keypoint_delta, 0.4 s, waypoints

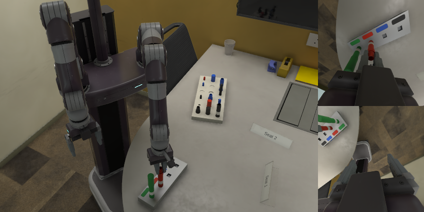R -283 866 776, 0 100 0, -84 0 -54, 94. L -10 1040 799, 0 100 0, 95 0 30, 19. Base. Camera 1184, -1 65 76, 100 1 0

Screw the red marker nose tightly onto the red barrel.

R501500500 L501500501512500504484500492 B500500500
